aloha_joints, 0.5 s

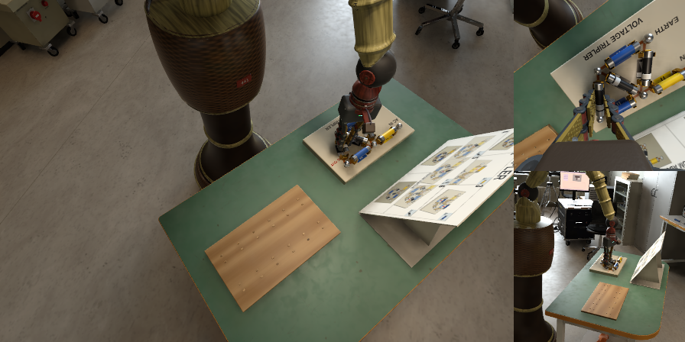R joints -12 31 41 84 -1 24 -136, 574 113 924, 0 -1 -100, 52 85 0, 16. Torso joints 409. Base. Camera 811 -371 1629, -40 26 -88, 60 80 -4
[-0.207, 0.536, 0.713, 1.465, -0.015, 0.422, -2.375, 0.12, 0.409, 0.000, 0.000, 0.000]

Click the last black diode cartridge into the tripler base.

[-0.203, 0.541, 0.713, 1.461, -0.015, 0.420, -2.378, 0.00, 0.409, 0.000, 0.000, 0.000]
